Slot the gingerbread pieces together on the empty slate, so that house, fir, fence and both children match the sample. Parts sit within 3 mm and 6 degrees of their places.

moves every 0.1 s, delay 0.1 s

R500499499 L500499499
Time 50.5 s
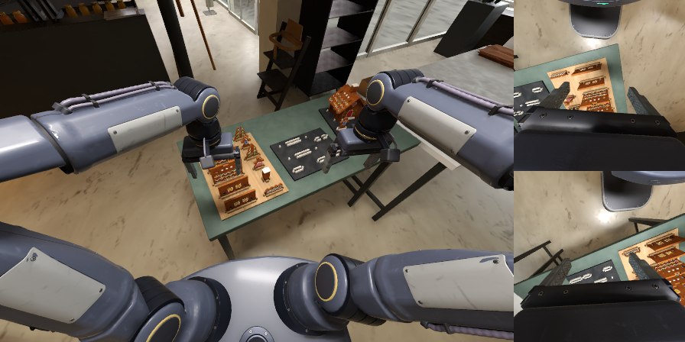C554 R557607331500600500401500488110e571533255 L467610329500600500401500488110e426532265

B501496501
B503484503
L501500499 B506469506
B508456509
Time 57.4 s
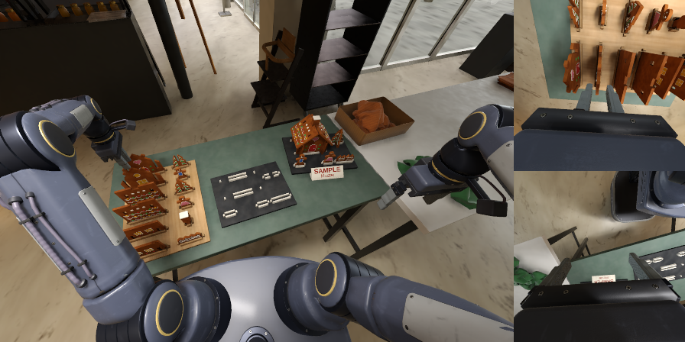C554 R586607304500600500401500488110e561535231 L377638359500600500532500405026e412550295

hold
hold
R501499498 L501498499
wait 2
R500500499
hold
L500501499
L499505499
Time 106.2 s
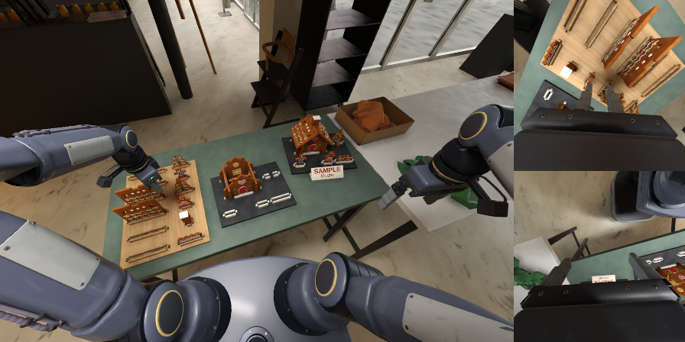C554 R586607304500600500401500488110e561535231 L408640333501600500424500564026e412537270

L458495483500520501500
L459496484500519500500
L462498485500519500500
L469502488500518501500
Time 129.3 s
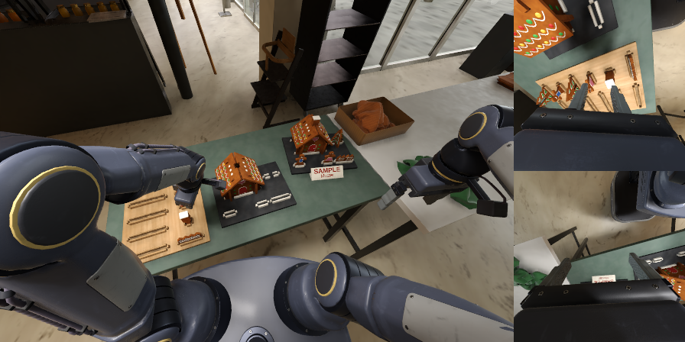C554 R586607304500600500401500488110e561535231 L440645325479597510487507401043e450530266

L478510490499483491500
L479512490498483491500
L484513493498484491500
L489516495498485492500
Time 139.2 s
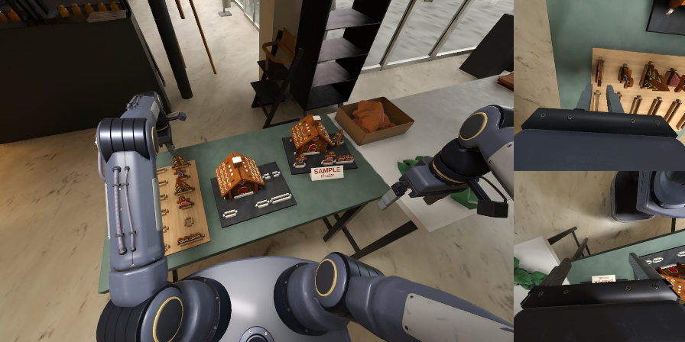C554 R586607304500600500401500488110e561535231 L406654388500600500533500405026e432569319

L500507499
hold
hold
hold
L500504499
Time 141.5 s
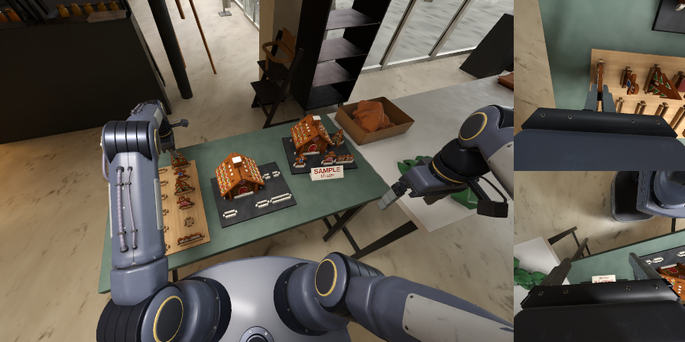C554 R586607304500600500401500488110e561535230 L406659388500600500533500405008e431572320

L519459497
L532464495
L543470493
L550474492
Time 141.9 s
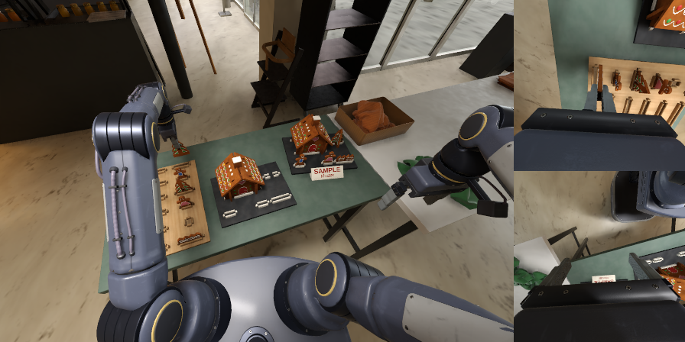C554 R586607304500600500401500488110e561535231 L416643387500600500533500405008e435563315

L553476492500500500500
L552479493
L552480493
L553480492
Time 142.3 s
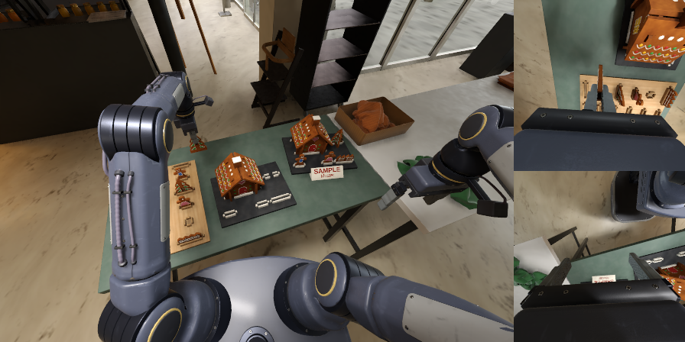C554 R586607304500600500401500488110e561535231 L438633385500600500533500405008e446556310

L553481492
L552482492
L554482492
L553484493
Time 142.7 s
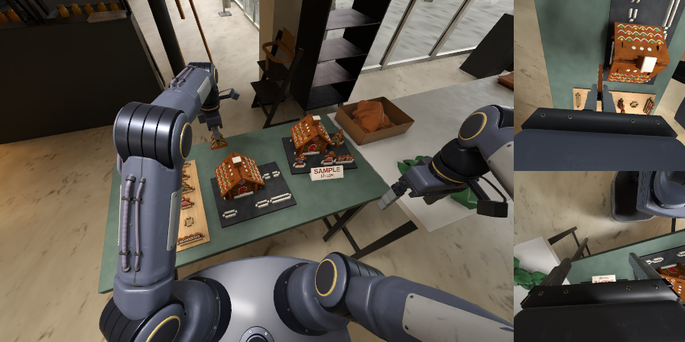C554 R586607304500600500401500488110e561535231 L460626382500600500533500405008e456552305

L553486493
L553488492e527506495
L555490492
L555496492
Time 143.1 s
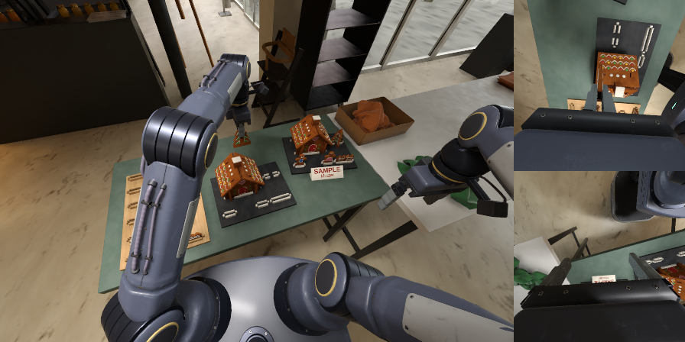C554 R586607304500600500401500488110e561535231 L484620379500600500533500405008e467553303

L554503492
L549515493
L543528494
L528542495
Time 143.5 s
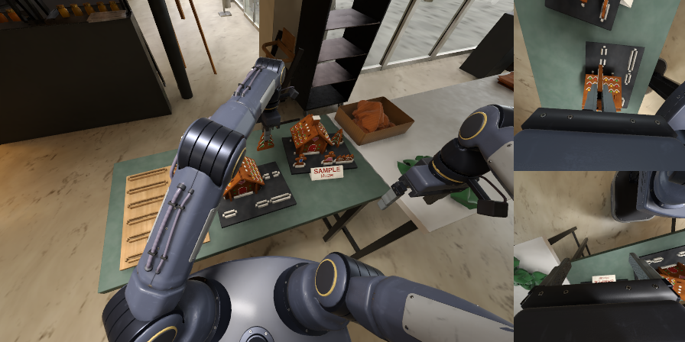C554 R586607304500600500401500488110e561535231 L506624377500600500533500405008e477559303

L513551497
L502554499
L499555499
L499547499
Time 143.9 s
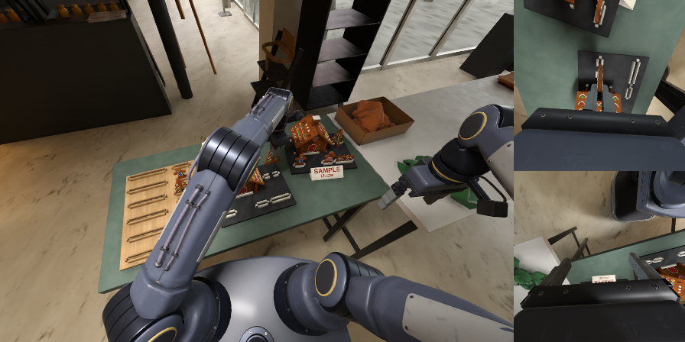C554 R586607304500600500401500488110e561535231 L511645376500600500533500405008e483566305

L499538499
L499525498
L499514499
L499505499
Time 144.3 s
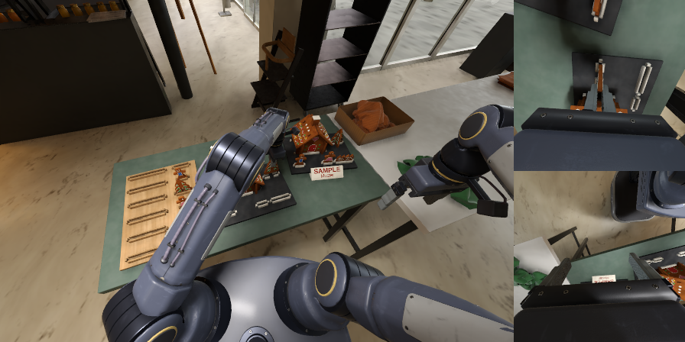C554 R586607304500600500401500488110e561535231 L511660376500600500533500405008e485571307

hold
hold
L499499499
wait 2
L500502499
L500506499
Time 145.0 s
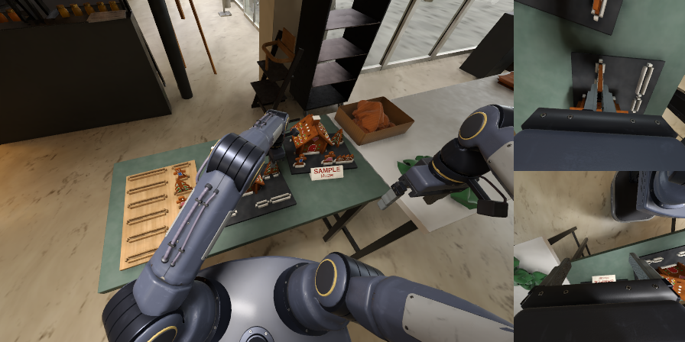C554 R586607304500600500401500488110e561535231 L511661376500600500533500405008e486572308

L499510499
L499511499
L499509498
L499506499
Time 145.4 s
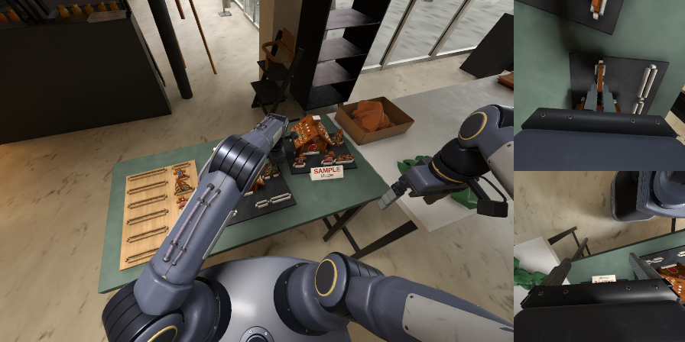C554 R586607304500600500401500488110e561535231 L511665376500600500533500405008e486574309

L499503499
hold
hold
L500500499500500500514
hold
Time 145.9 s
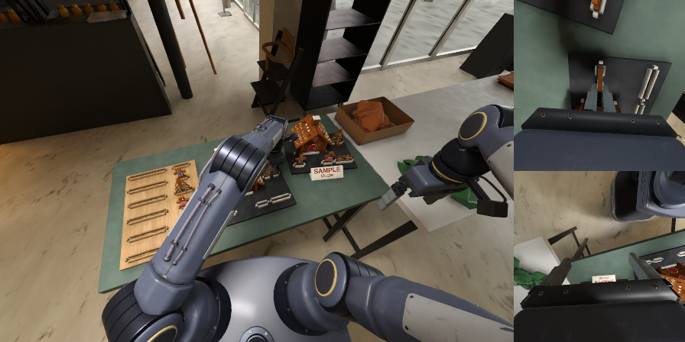C554 R586607304500600500401500488110e561535231 L511667376500600500533500405008e486575309

hold
hold
hold
hold
L499495499
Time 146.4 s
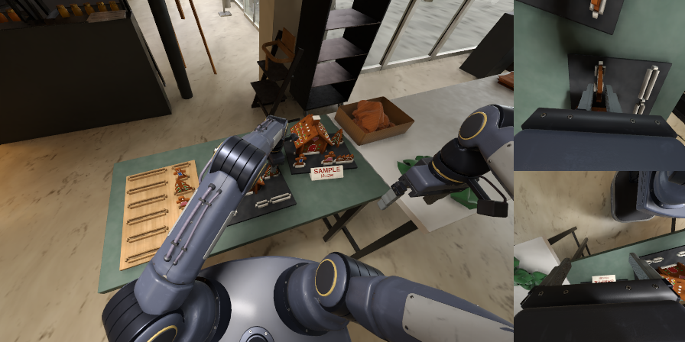C554 R586607304500600500401500488110e561535231 L511667376500600500533500405022e486575309

L499489499
L499478499500500500504
L499466499
L499453499
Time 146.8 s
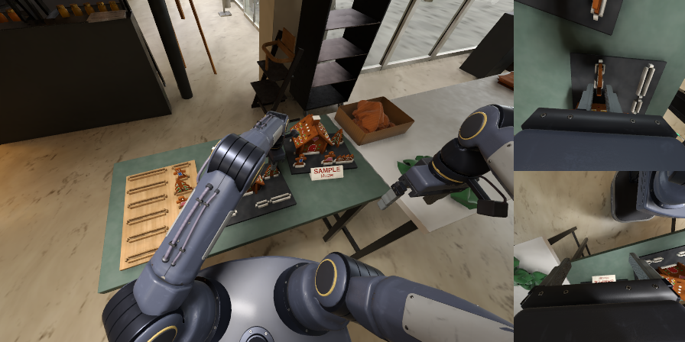C554 R586607304500600500401500488110e561535231 L511661376500600500533500405022e486573308

L499445499
L494447494
L485453485
L473465475
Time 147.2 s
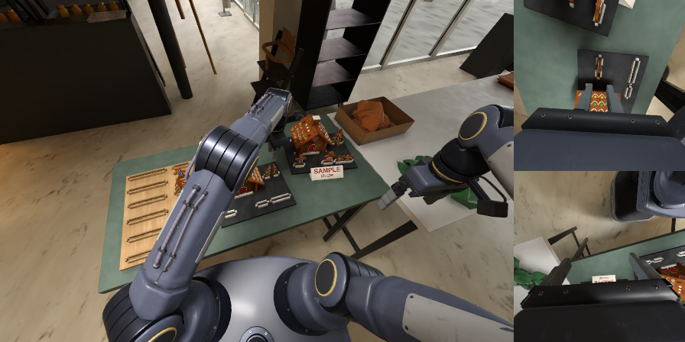C554 R586607304500600500401500488110e561535231 L510639374500600500533500405026e483564304

L465480466
L458492461e480463466
L457500459
L457505459
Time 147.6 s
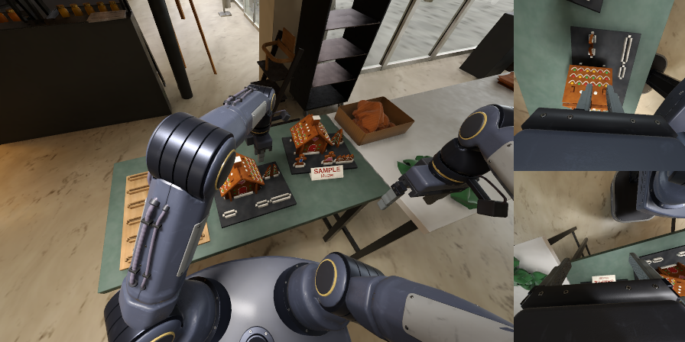C554 R586607304500600500401500488110e561535231 L495632361501600500533500405026e475548291

L457508459
L458509460
L458510460
L457510460
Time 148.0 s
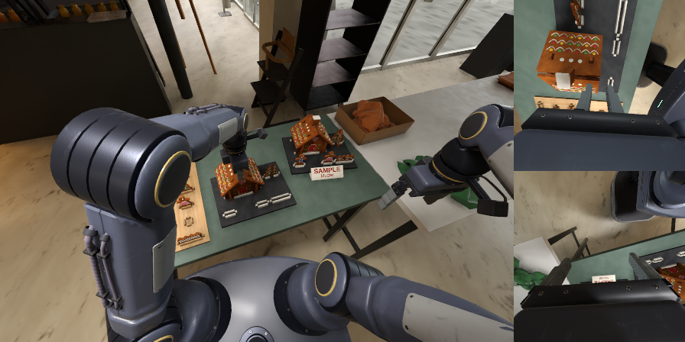C554 R586607304500600500401500488110e561535231 L478636344501600500533500405026e464537280

L457510460
L459510461
L458511460
L459512461
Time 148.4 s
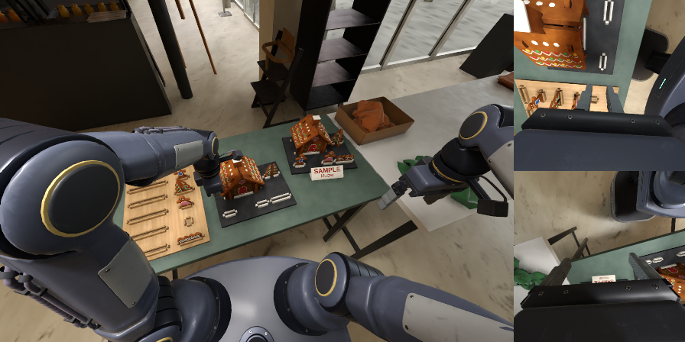C554 R586607304500600500401500488110e561535231 L460640327501600500532500405026e452531269

L459513461
L460516462
L460520462
L466525468
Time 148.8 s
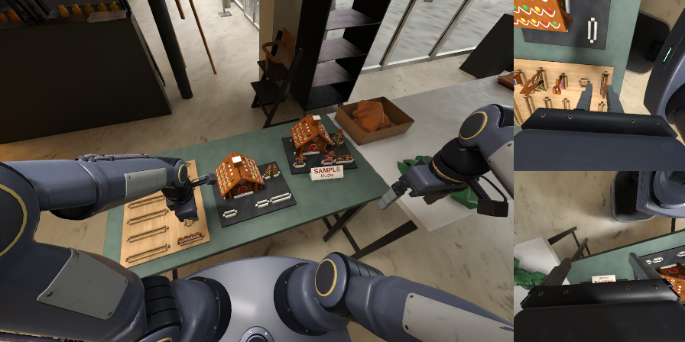C554 R586607304500600500401500488110e561535231 L444647311501600500532500405026e439529261

L476532478
L487534489
L495530496
L499523499
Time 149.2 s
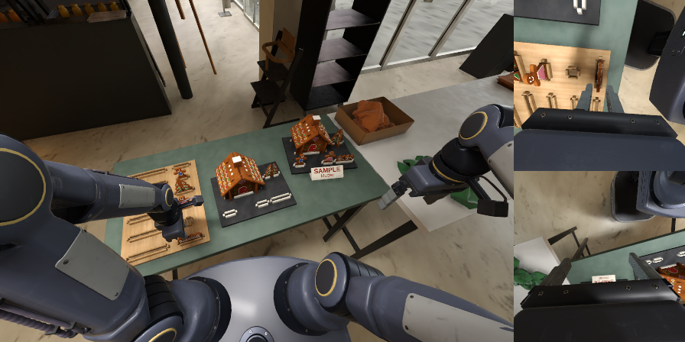C554 R586607304500600500401500488110e561535231 L435660303500600500533500405026e437531267

L500515499
L500508499
hold
hold
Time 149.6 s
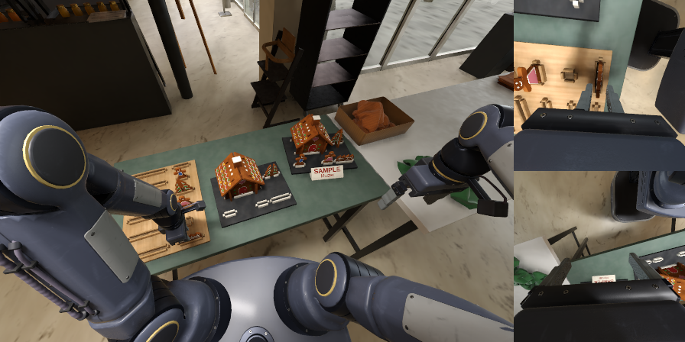C554 R586607304500600500401500488110e561535231 L435666303500600500533500405026e439533277

hold
L500505500
L500511500
L499517500
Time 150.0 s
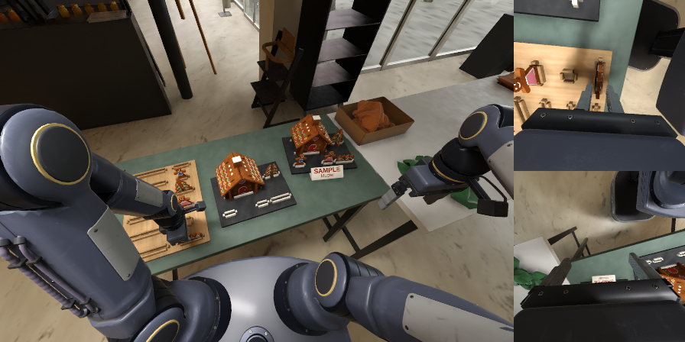C554 R586607304500600500401500488110e561535231 L435667303500600500532500405026e439534278

L500519499
L500516499
L500510500501500500474
L500505500
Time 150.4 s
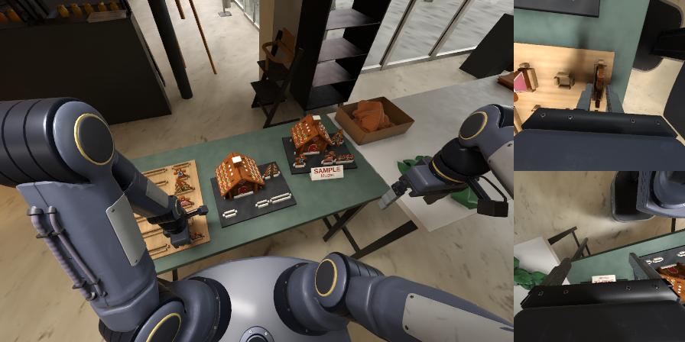C554 R586607304500600500401500488110e561535231 L435674303500600500533500405026e438538288

L500502499500500500500
hold
hold
hold
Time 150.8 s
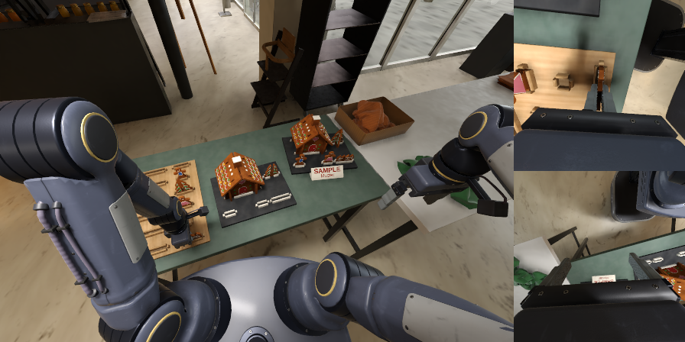C554 R586607304500600500401500488110e561535231 L435675303500600500532500405008e438540290

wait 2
L499494499
L499487499
L500477499
L502471500
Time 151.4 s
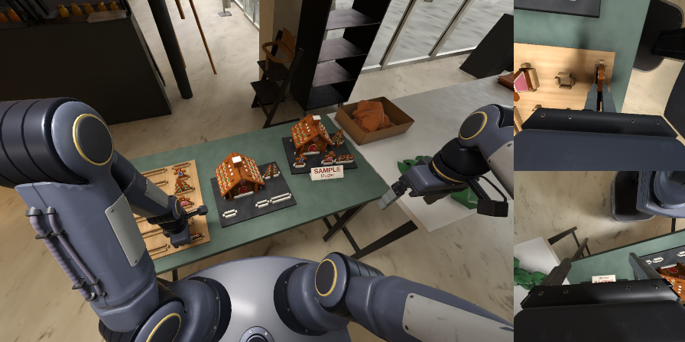C554 R586607304500600500401500488110e561535231 L435673303500600500533500405008e438538286

L509472504
L519480509
L532487516
L541492520
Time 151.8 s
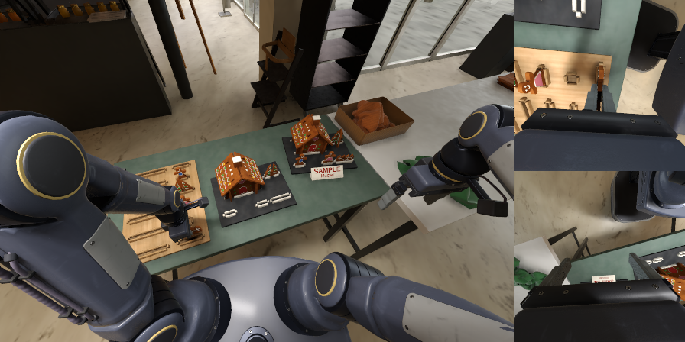C554 R586607304500600500401500488110e561535231 L439662306500600500532500405008e442532273

L547495523
L549497524
L548498523
L547498523
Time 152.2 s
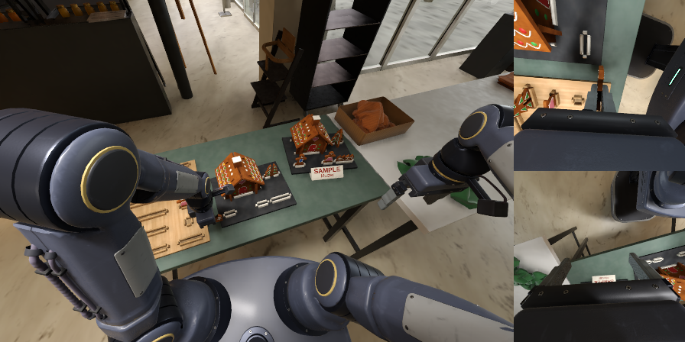C554 R586607304500600500401500488110e561535231 L458660315499600500532500405008e455534275

L547498523e526510510
L547499523
L548499524
L548500524
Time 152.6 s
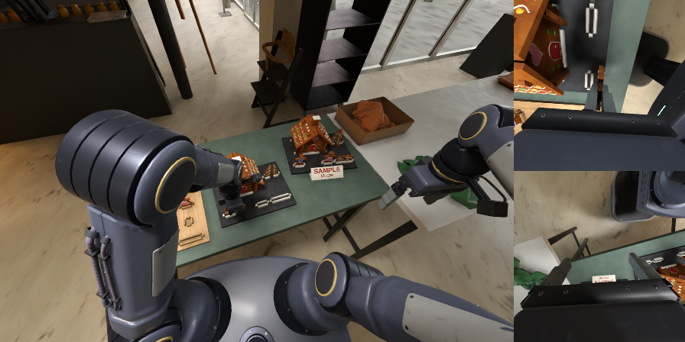C554 R586607304500600500401500488110e561535231 L478659325499600500533500405008e468538279

L548500524
L547500523
L548501523
L546503523
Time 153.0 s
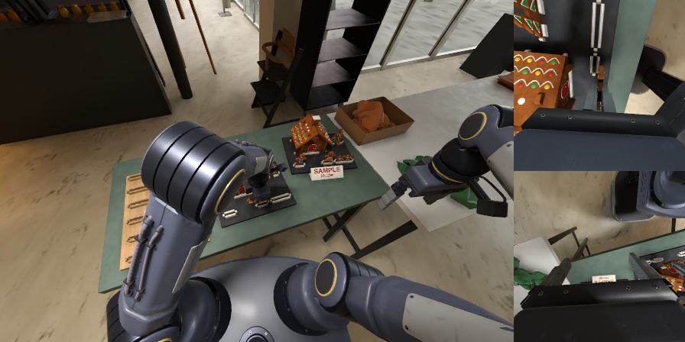C554 R586607304500600500401500488110e561535231 L499659336500600500533500405008e480546283

L543505522
L537508519
L524515511
L511520505
